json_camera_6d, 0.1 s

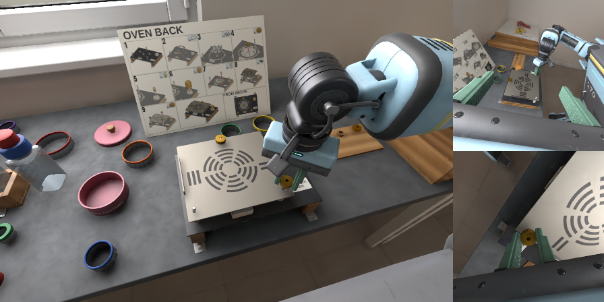R 121 59 433, 1 67 75, -91 -31 28, 24. L -296 -133 204, 92 4 40, 25 73 -64, 110. Base. Head -14 49. Camera 1285, 0 -66 -75
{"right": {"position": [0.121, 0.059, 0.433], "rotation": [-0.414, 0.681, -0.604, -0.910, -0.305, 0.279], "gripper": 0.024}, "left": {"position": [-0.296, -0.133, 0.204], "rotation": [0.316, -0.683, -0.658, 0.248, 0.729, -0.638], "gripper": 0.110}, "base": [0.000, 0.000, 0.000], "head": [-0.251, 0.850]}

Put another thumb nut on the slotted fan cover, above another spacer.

{"right": {"position": [0.120, 0.063, 0.436], "rotation": [-0.413, 0.681, -0.605, -0.911, -0.306, 0.277], "gripper": 0.000}, "left": {"position": [-0.295, -0.133, 0.204], "rotation": [0.316, -0.683, -0.658, 0.248, 0.729, -0.638], "gripper": 0.110}, "base": [0.000, 0.000, 0.000], "head": [-0.251, 0.850]}
